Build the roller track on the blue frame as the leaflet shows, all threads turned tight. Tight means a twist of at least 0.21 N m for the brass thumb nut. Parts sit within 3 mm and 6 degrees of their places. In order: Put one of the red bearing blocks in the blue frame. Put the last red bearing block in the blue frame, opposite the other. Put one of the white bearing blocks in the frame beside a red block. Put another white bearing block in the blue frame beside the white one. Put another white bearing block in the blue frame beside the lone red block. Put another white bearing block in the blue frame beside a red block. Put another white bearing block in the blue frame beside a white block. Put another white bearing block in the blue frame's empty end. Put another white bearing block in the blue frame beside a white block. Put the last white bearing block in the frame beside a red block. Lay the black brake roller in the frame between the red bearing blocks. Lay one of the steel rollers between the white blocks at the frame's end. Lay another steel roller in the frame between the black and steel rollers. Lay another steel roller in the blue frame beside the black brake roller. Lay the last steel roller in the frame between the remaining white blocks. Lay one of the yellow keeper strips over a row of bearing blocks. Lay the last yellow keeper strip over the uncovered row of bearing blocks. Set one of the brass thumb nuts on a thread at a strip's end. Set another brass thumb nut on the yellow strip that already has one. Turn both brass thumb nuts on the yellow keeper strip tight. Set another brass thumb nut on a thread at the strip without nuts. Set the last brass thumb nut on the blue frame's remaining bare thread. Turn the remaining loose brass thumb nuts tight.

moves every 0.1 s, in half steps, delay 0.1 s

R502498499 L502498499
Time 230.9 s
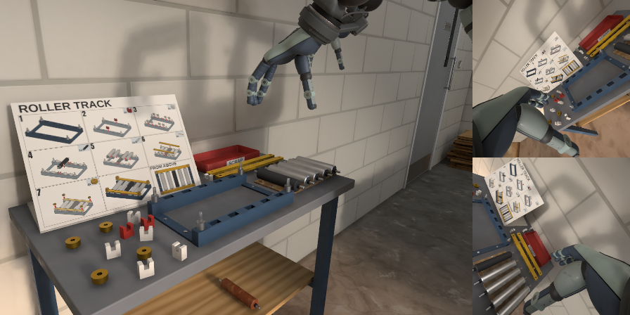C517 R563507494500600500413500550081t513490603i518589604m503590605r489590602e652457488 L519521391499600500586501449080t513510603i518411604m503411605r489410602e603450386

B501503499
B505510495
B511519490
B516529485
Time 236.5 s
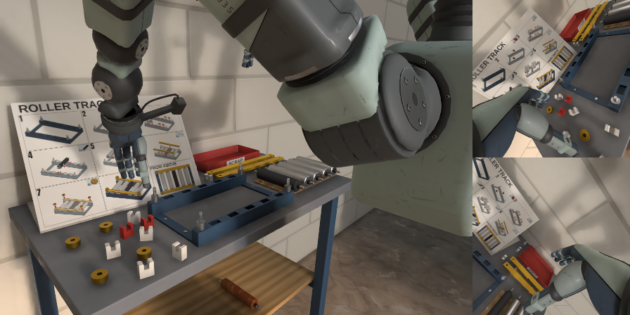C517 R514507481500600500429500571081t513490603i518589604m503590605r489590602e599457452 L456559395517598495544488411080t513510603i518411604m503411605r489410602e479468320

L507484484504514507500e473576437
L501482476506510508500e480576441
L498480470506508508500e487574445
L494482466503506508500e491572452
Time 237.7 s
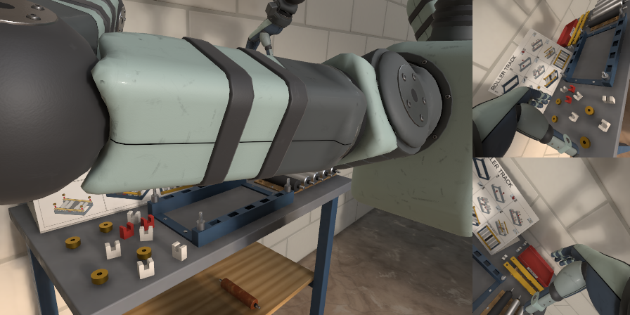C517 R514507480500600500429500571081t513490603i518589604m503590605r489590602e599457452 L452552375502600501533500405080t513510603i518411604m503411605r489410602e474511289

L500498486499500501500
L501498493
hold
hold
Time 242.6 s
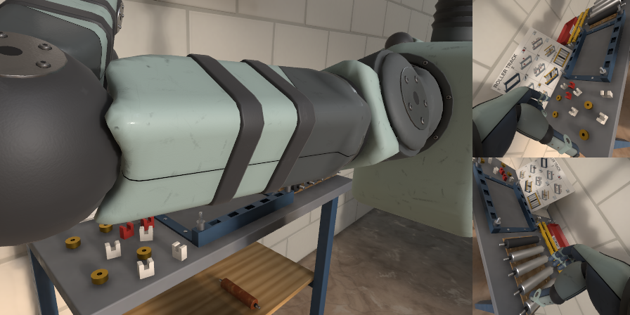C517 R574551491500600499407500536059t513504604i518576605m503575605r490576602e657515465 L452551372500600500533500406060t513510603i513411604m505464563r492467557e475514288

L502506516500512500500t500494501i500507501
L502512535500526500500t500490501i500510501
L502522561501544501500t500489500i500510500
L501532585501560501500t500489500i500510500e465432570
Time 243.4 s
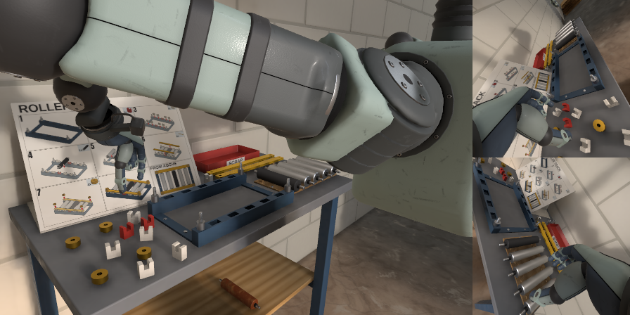C517 R574551491500600499407500536059t513504604i518576605m503575605r490576602e657515465 L451562400500600499467499406029t513490604i513432605m505463562r492467555e464494320

L504560588503562500500t500501500i500502500m500501500r500499500
L503562557503542500500t499499500i499502500m500500501
L503554525503522500500t499502501m500500501r500500501
L501546507
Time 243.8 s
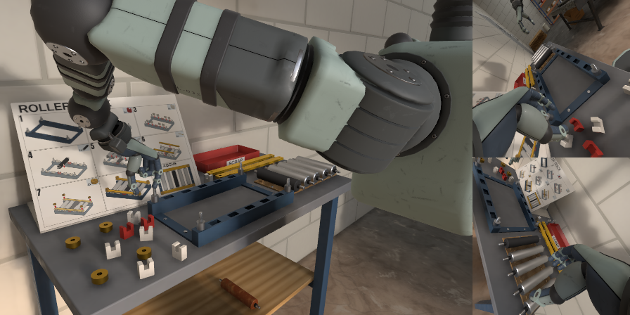C517 R574552491500600499407500536059t513504604i518576605m503575605r490576602e657515465 L452575416500600500433500426023t513486604i513437605m505464562r492466555e462498343

L501548499t500499500
L500546497500500500500
L500538497
L501526499
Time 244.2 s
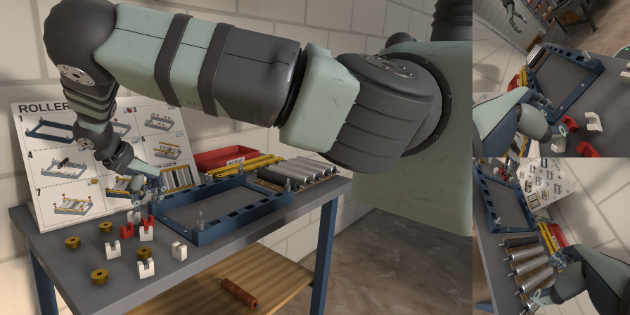C517 R574551490500600499407500536059t513504604i518576605m503575605r490576602e657515465 L452583417500600500431501427022t512485605i512437605m505463562r492466556e461502345

hold
L500500497
hold
hold
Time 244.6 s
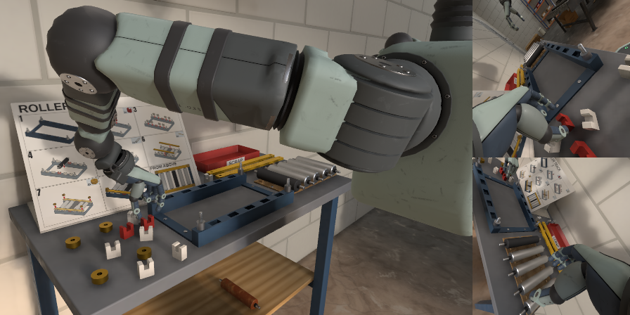C517 R574551491500600499407500536059t513504604i518576605m503575605r490576602e657515465 L452587417500600500431500427022t512485604i512437605m505463562r492466556e461503346

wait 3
L500500497
L499500496
hold
hold
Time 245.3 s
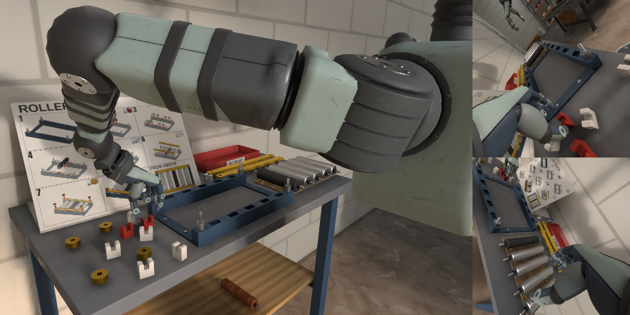C517 R574551491500600499407500536059t513504604i518576605m503575605r490576602e657515465 L451587417500600500431500427022t512485604i512437605m505463562r492466556e461504346

hold
L499506499500498500500
L497516497
L497520497500498500500
L499518496
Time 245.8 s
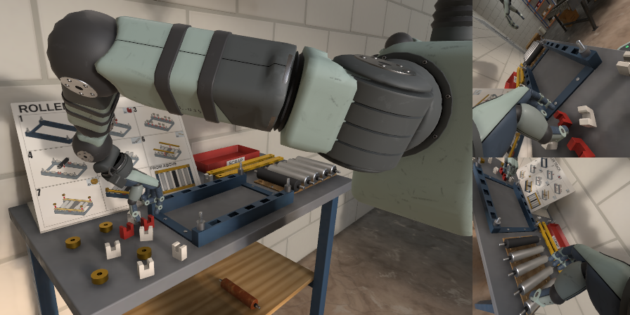C517 R574551491500600499407500536059t513504604i518576605m503575605r490576602e657515465 L451590416500600500432500426022t512485604i512437605m505463562r492466556e460505346

L500512497
hold
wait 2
Lt500497500i500503500
Lt500495500i500504500
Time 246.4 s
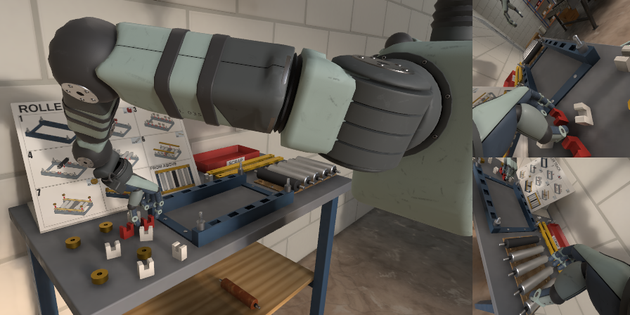C517 R574551491500600499407500536059t513504604i518576605m503575605r490576602e657515465 L451591416500600500432500426022t512485604i512437605m505463562r492466556e460506347

Li500504500
Lt500495500i500504500
Lt500496500i500504500
hold
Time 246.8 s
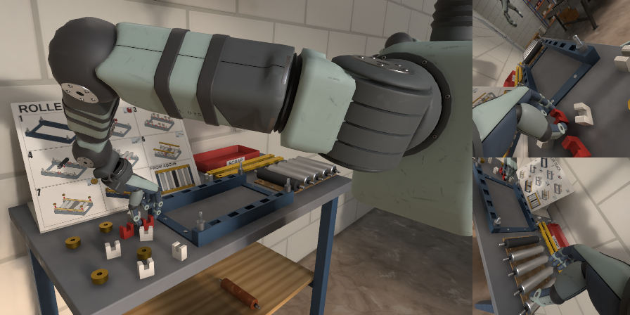C517 R574551491500600499407500536059t513504604i518576605m503575605r490576602e657515465 L451591416500600500432500426014t513479605i513442605m505464562r492466556e460506347

Lt501492498i501508498m500500498r500500498
Lt501486496i502514496m500500497
L501492499t501484495i502516495r500500497
L501480499t501484495m500500497
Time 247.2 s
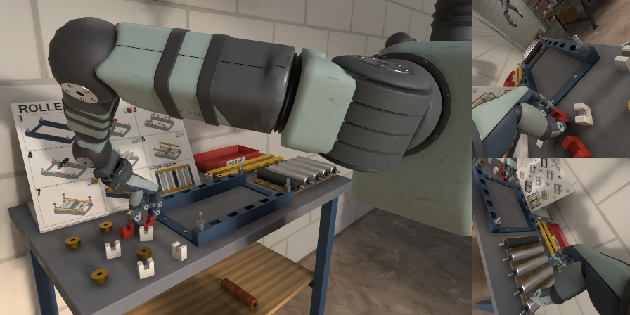C517 R574551491500600499407500536059t513504604i518576605m503575605r490576602e657515465 L451591416500600500432500426011t513477604i513443605m505463560r492466554e460506347

L501460499i502516495r500500498
L501440496m500500497r500500498
L501430496r500500498e506468489
L500436497e506472491
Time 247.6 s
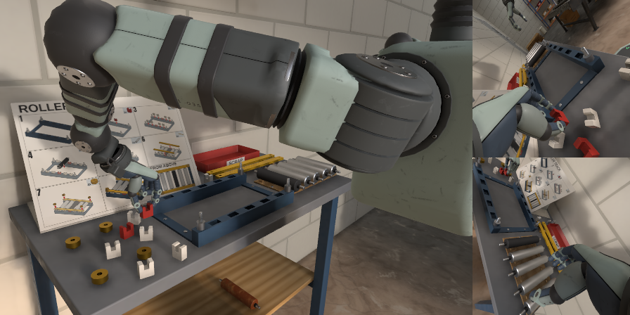C517 R574551491500600499407500536059t513504604i518576605m503575605r490576602e657515465 L451582416500600500432500426010t513477604i512444605m505463557r492466551e461502345

L501446501m500500498r500500498e506476497
L504450507499500501500e507476501
L517454522
L534458551500502500500m500499498r500499498
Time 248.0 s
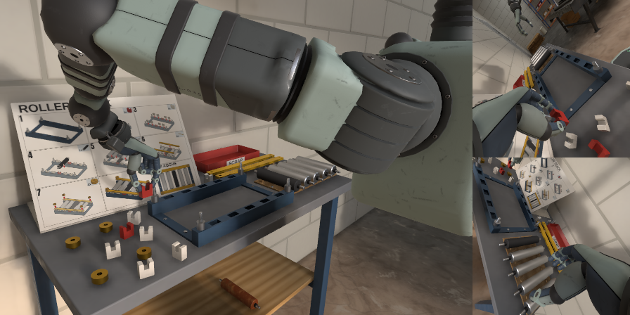C517 R574551491500600499407500536059t513504604i518576605m503575605r490576602e657515465 L451570418500600500433500426010t513477604i512444605m505463555r492466549e462496343

L549468576500504500500
L560484593500504500500
L566496601500504500500
L567500605501504501500t501486496m500500499r500499499
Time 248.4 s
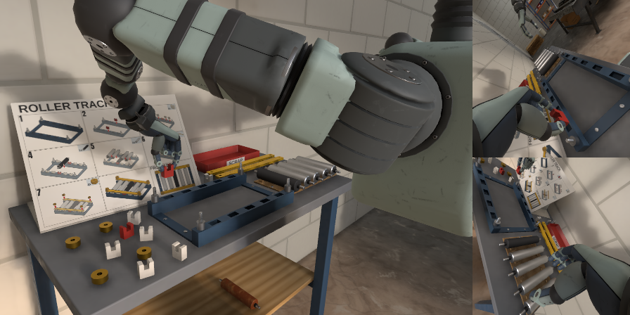C517 R574551491500600499407500536059t513504604i518576605m503575605r490576602e657515465 L462565434500600500431500428011t513477604i512444605m505462553r492465548e465493354

L565504600501504501500
L560514593
L549528573503502500500
L532540545503502500500i503514496
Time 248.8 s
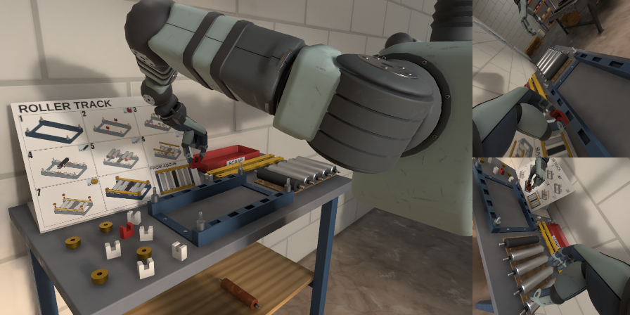C517 R574552491500600499407500536059t513504604i518576605m503575605r490576602e657515465 L476568457500600500429500430011t513477604i512444605m506462552r492464547e474498376

L513546518t501487496
L503546503
L500540497t501486496i502515496
L500534497i501516495
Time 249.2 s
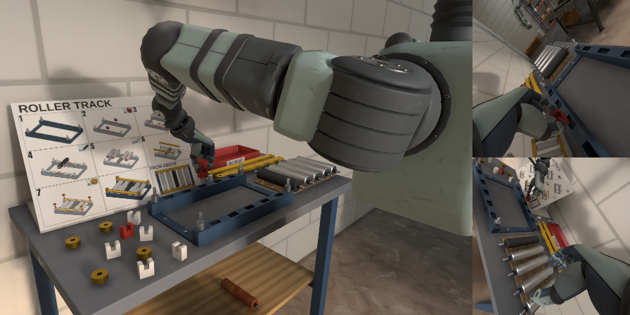C517 R574551491500600499407500536059t513504604i518576605m503575605r490576602e657515465 L478577460500600500428500430011t513477604i514444605m506462552r492464547e475503380

L500522497t501485495
L500510497t501485496
Lt501486496i502514496
Lt501487496
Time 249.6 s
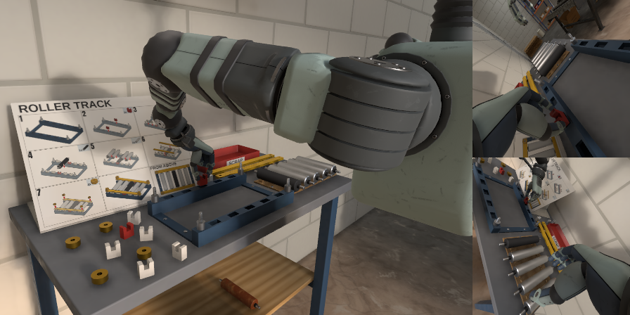C517 R574551491500600499407500536059t513504604i518576605m503575605r490576602e657515465 L478581460499600501428500430011t513477604i512444605m506462552r492464547e475506381

L501498496t501488497i502512497
Lt501489497
Li502511497
hold
Lt501490497
hold
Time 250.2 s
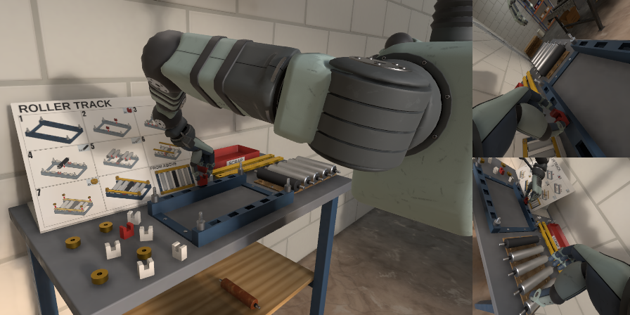C517 R574551491500600499407500536059t513504604i518576605m503575605r490576602e657515465 L478581460499600501428500430011t513477604i513444605m506462552r492464547e475506381

hold
L501502499503498500500t501487497i502513497
L500506500506496500500t501485496i502515496
L500510500t501484496
L499512499t501485496
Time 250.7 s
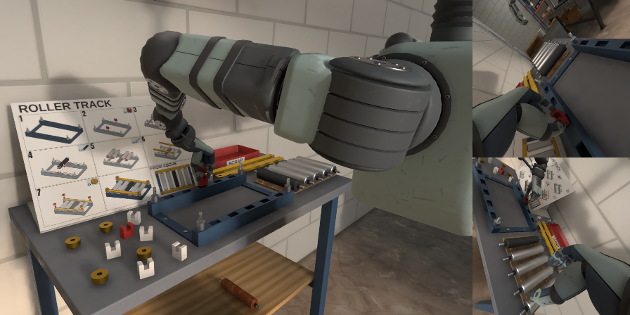C517 R574551491500600499407500536059t513504604i518576605m503575605r490576602e657515465 L478582461499600503430501429011t513477604i513444605m506462552r492464547e475507380

L501508499t501487497i502513496
L501504496t501490498i502511497
Lt501492498i501509498
Lt501493498i501507498
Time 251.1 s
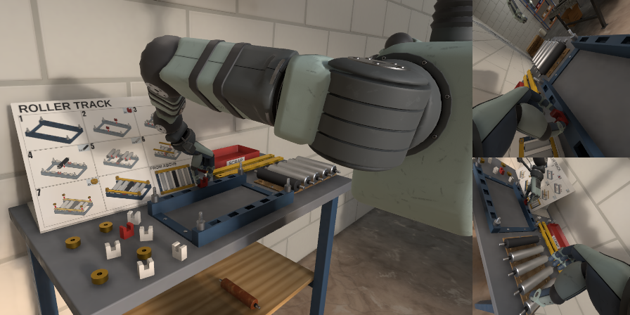C517 R574551491500600499407500536059t513504604i518576605m503575605r490576602e657515465 L478584461499600503430502429011t512478604i513444605m506462552r492464547e475508380

Lt501494499i500506499m500500501r500500501
Li501505499m500500502
Lt501493498i501507498
Li501507498
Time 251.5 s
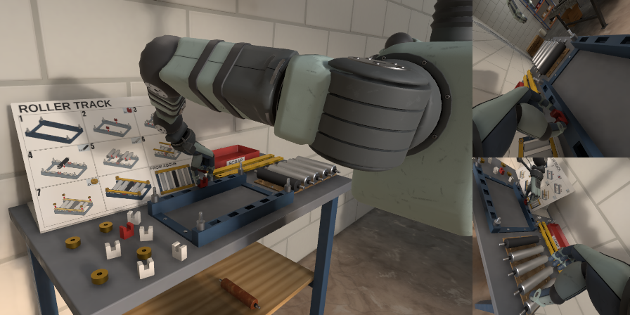C517 R574551491500600499407500536059t513504604i518576605m503575605r490576602e657515465 L478584461499600503430502429012t513478604i513443605m505462553r492464547e475508380

Lt500495499i500505499
L500504497t500499500i500501500
L500508497t500501500i500499500m500500499
L500508497e499518504
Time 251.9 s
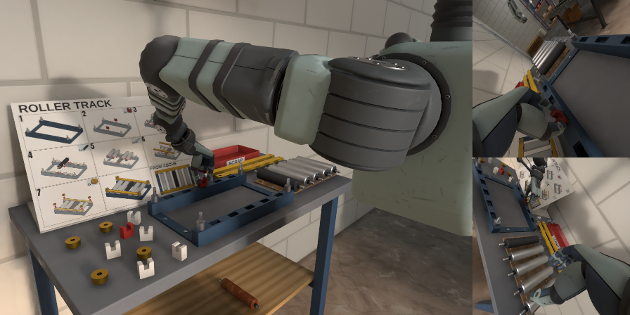C517 R574551491500600499407500536059t513504604i518576605m503575605r490576602e657515465 L478584461499600503430502429013t513478604i513443605m506462554r492464548e475508380

L500504497t500501500i500499500e497516503
Lt500501500i500499500e500508503
L500496497t500503500i500497500
L501486496t500506500i500494500m500501503r500501502
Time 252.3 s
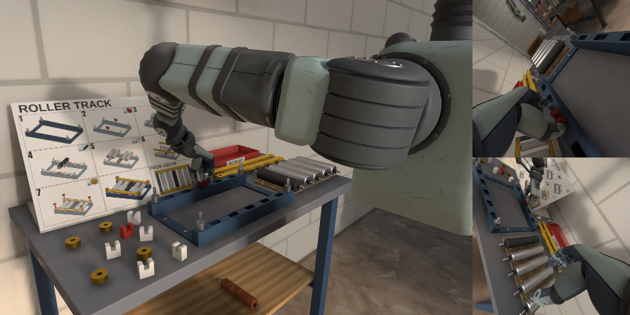C517 R574552491500600499407500536059t513504604i518576605m503575605r490576602e657515465 L478586461499600503430502429015t513480604i513441605m506462553r492464548e474510380

L500474497t500509500i500491500m500500505r500501504
L500462497t500509500i500492500m500500505r500501504
L501454496m500500505r500501505
L497450492m500501504r500501504
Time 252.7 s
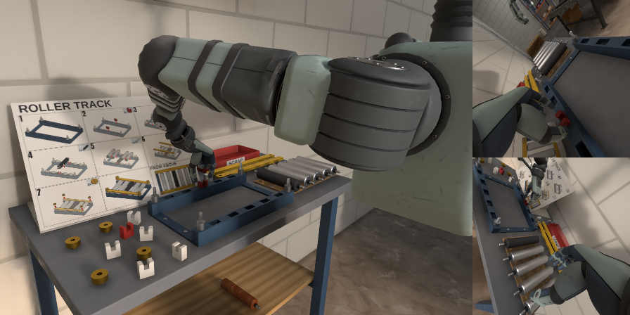C517 R574551491500600499407500536059t513504604i518576605m503575605r490576602e657515465 L478580461499600503430502429028t512488604i513432605m506463558r492465551e474506379

L490450479500498500500
L470456451500494500500m500500502
L451464424499492499500r500500501
L435480403499492499500
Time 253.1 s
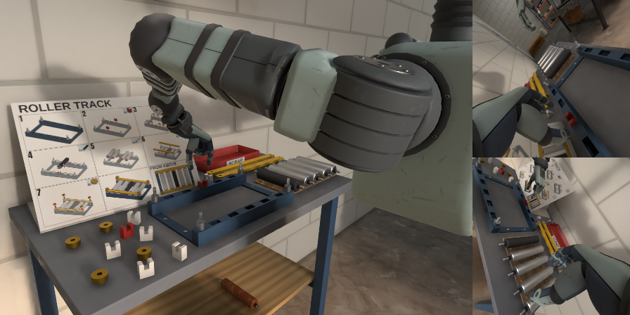C517 R574552491500600499407500536059t513504604i518576605m503575605r490576602e657515465 L475571457499600503431501428030t512490604i513431605m506464562r492466555e472500373

L431492393499492499500
L431498390499490499500e469494411
L431498393499490499500e475500414
L430500392499490499500
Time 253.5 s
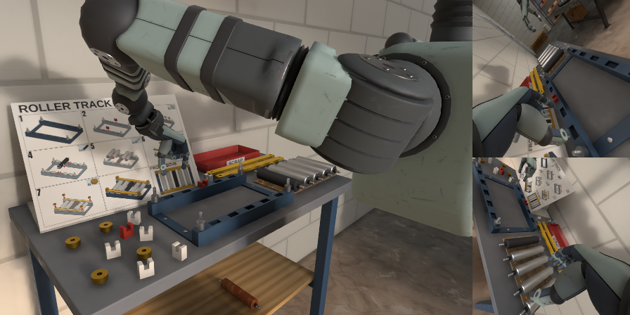C517 R574551491500600499407500536059t513504604i518576605m503575605r490576602e657515465 L459569433500600502437501422030t512491604i513431605m506463562r492466555e463496349

L431502393497490500500
L438518403497492500500
L450532423499494499500
L467542451499496499500
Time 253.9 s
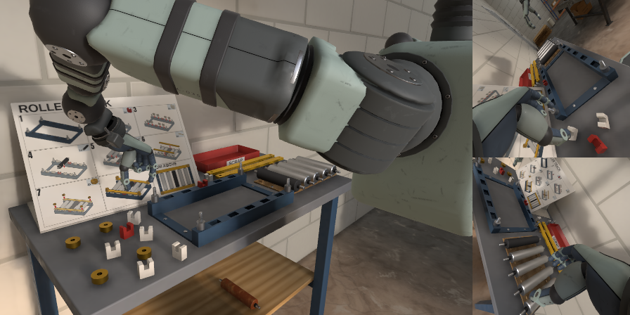C517 R574551491500600499407500536059t513504604i518576605m503575605r490576602e657515465 L447570414500600501442501419030t512491604i513431605m506463562r492466555e462496338

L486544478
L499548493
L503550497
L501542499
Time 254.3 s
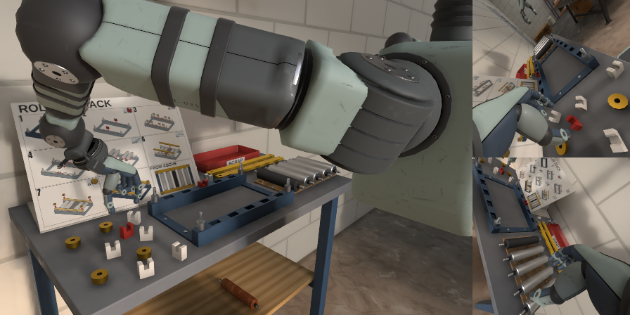C517 R574551491500600499407500536059t513504604i518576605m503575605r490576602e657515465 L442580407501600500443501418030t512491604i513431605m506463562r492466555e460500336

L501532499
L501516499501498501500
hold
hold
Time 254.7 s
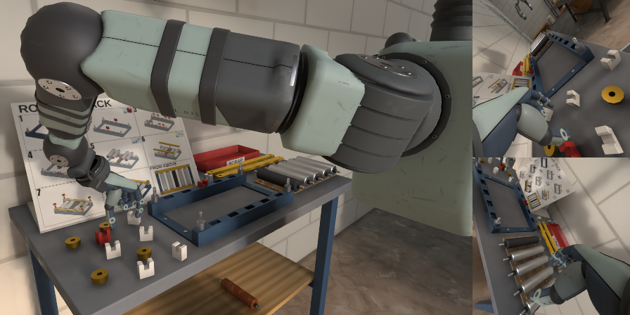C517 R574551491500600499407500536059t513504604i518576605m503575605r490576602e657515465 L442587407500600500444500417030t512491604i513431605m506463562r492466555e460504337

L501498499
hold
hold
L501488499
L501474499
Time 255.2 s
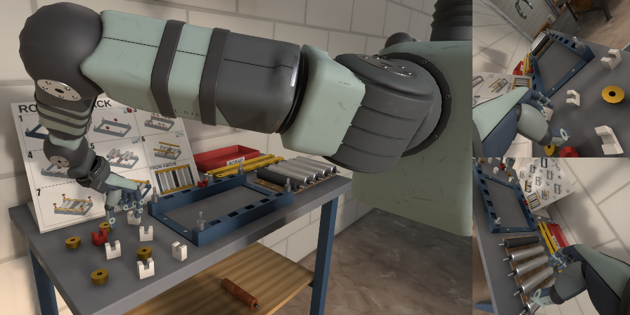C517 R574551491500600499407500536059t513504604i518576605m503575605r490576602e657515465 L442586407500600501444501417030t512491604i513431605m506463562r492466555e460504336

L500458497
L500450497
L499448496e504482496
L494452494
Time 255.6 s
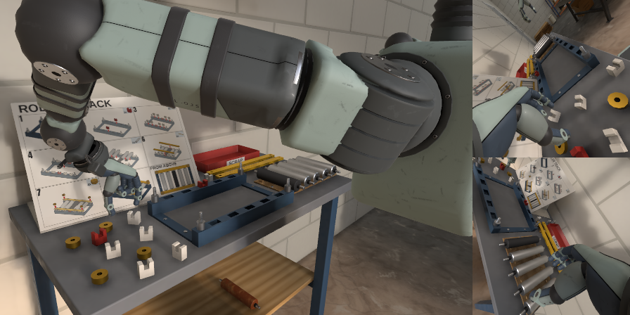C517 R574551491500600499407500536059t513504604i518576605m503575605r490576602e657515465 L442578407500600501444501417030t512491604i513431605m506463562r492466555e460500335

L481454487
L470460482499502499500
L466476481
L469494480
